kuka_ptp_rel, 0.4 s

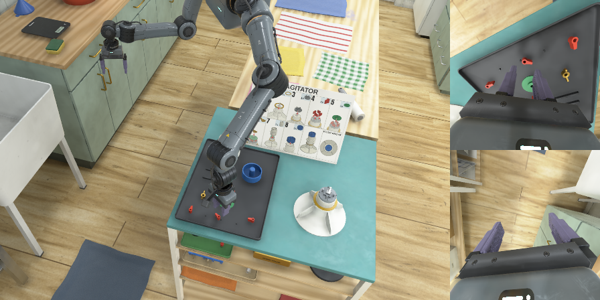R joints 15 -5 -1 88 18 -98 87, 530 -204 73, 8 13 -99, 97 -23 5, 94. L joints 53 79 -88 59 -56 11 -88, 325 713 62, 1 0 -100, 32 -95 0, 35. Torso joints 569. Base. Camera 638 1391 1238, -28 -60 -75, -93 37 4

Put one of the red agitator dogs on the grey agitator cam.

R: PTP_REL {A1 0.12, A2 0.02, A3 0.04, A4 -0.08, A5 -0.02, A6 0.00, A7 -0.02}
L: PTP_REL {A1 0.42, A2 -1.13, A3 -0.04, A4 -1.17, A5 -0.40, A6 0.07, A7 -1.02}
